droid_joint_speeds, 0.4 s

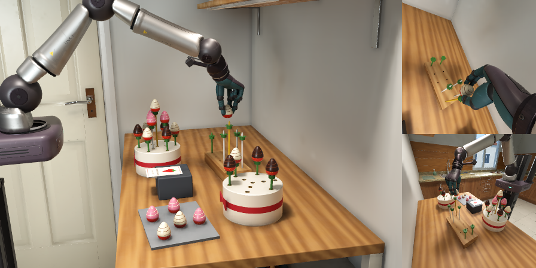R joints -3 45 -13 71 49 46 -72, 702 32 249, 0 0 -100, 79 61 0, 26, tips 15 25 124, 24 65 126, 7 67 126, -10 43 56, -22 42 51. Torso joints 780. Base. Camera 289 -1302 550, 22 94 -26, 97 -24 -3

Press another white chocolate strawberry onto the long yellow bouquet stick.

[0.03, 0.01, 0.01, 0.00, 0.01, 0.01, -0.04, 0.88, 0.000, 0.000, 0.000, 0.000, 0.000, 0.000, 0.000, 0.000, 0.000, 0.000, 0.000, 0.000, 0.000, 0.000, 0.000, 0.000, 0.000, 0.000, 0.000]
